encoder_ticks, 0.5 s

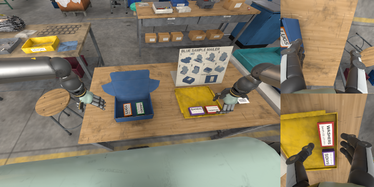R joints 105 85 -127 95 -68 -1 -79, 388 -571 865, -1 -1 -100, -100 3 1, 73, tips 0 -46 145, 23 44 147, 0 44 146, -23 44 146. L joints 105 50 -122 119 -68 -1 66, 444 264 917, 0 2 -100, 0 100 2, 126, tips 0 76 145, 23 -73 146, 0 -74 146, -23 -74 146. Torso joints 774. Base. Head -6 56. Camera 125 -9 1489, 55 -6 -83, -10 -99 0
3242,3018,601,3126,1274,2036,1144,73,0,-46,145,23,44,147,0,44,146,-23,44,146,3247,2616,655,3400,1273,2031,2795,126,0,76,145,23,-73,146,0,-74,146,-23,-74,146,774,0,0,2048,1980,2684

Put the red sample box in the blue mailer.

3074,2965,662,3057,1380,2052,1143,73,0,-46,145,23,45,147,0,45,146,-23,45,146,3244,2617,657,3399,1273,2029,2794,126,0,76,145,23,-74,146,0,-74,147,-23,-74,146,775,0,0,2048,1981,2684
